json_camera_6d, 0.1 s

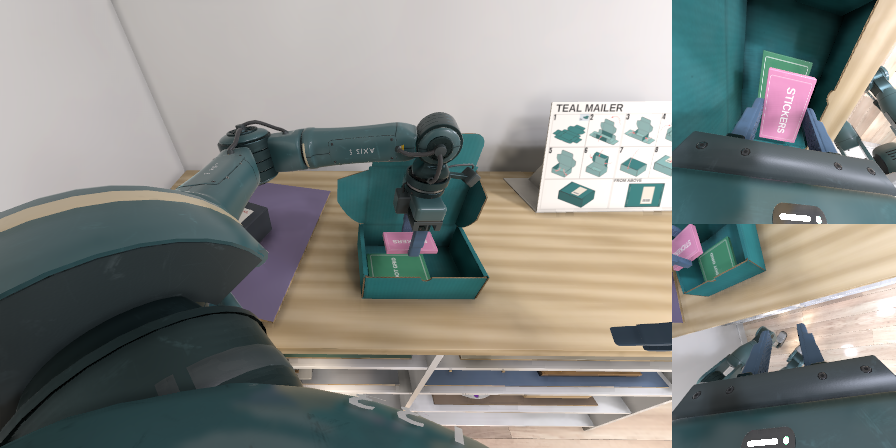R 368 138 311, -25 43 87, 96 22 17, 36. L 150 30 520, 0 75 66, 0 66 -75, 54. Base. Head 47 41. Camera 476, 0 -75 -66
{"right": {"position": [0.368, 0.138, 0.311], "rotation": [0.121, -0.878, 0.464, 0.960, 0.221, 0.169], "gripper": 0.036}, "left": {"position": [0.150, 0.030, 0.520], "rotation": [1.000, 0.000, -0.004, -0.003, 0.664, -0.748], "gripper": 0.054}, "base": [0.000, 0.000, 0.000], "head": [0.820, 0.718]}

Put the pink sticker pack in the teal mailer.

{"right": {"position": [0.368, 0.138, 0.311], "rotation": [0.121, -0.878, 0.464, 0.960, 0.222, 0.169], "gripper": 0.036}, "left": {"position": [0.150, 0.043, 0.532], "rotation": [1.000, -0.001, -0.004, -0.003, 0.664, -0.748], "gripper": 0.052}, "base": [0.000, 0.000, 0.000], "head": [0.820, 0.718]}
